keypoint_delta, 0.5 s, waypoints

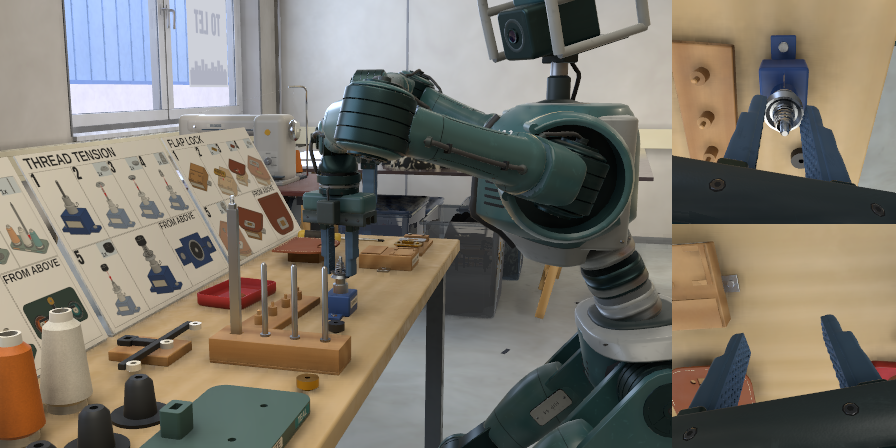R 62 204 1410, 0 100 0, -13 0 -99, 58. L 5 283 1197, 1 100 0, 87 -1 -50, 29. Base. Camera 358, 0 17 98, 100 1 0

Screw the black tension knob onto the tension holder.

R500500500 L500494500509500495490500505 B500500500
